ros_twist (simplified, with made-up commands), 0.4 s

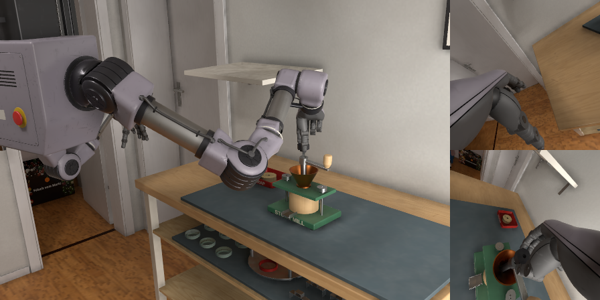R 533 -461 240, -1 1 -100, 87 49 0, 27, tips 15 25 124, 22 68 126, 5 67 125, -12 43 55, -28 40 50. L 555 281 150, 0 0 -100, -100 0 0, 96, tips 15 12 123, 26 -105 124, 5 -106 125, -16 -106 122, -40 -102 103. Base. Camera -636 -1012 641, 77 55 -30, 57 -82 -5

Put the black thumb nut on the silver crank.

right_twist: {linear: {x: 0.001, y: -0.002, z: -0.011}, angular: {x: 0.00, y: 0.00, z: 0.00}}
right_gripper: {position: 0.012}
right_thumb: {thumb_x: 0.002, thumb_y: 0.001, thumb_z: -0.001}
right_index: {index_x: 0.001, index_y: -0.002, index_z: -0.001}
right_middle: {middle_x: 0.000, middle_y: 0.002, middle_z: 0.000}
right_ring: {ring_x: 0.000, ring_y: 0.000, ring_z: 0.000}
right_little: {little_x: 0.000, little_y: 0.000, little_z: 0.000}
left_twist: {linear: {x: 0.000, y: 0.000, z: 0.000}, angular: {x: 0.00, y: 0.00, z: 0.00}}
left_gripper: {position: 0.096}
left_thumb: {thumb_x: 0.000, thumb_y: 0.000, thumb_z: 0.000}
left_index: {index_x: 0.000, index_y: 0.000, index_z: 0.000}
left_middle: {middle_x: 0.000, middle_y: 0.000, middle_z: 0.000}
left_ring: {ring_x: 0.000, ring_y: 0.000, ring_z: 0.000}
left_little: {little_x: 0.000, little_y: 0.000, little_z: 0.000}
cmd_vel: {linear: {x: 0.000, y: 0.000}, angular: {z: 0.000}}
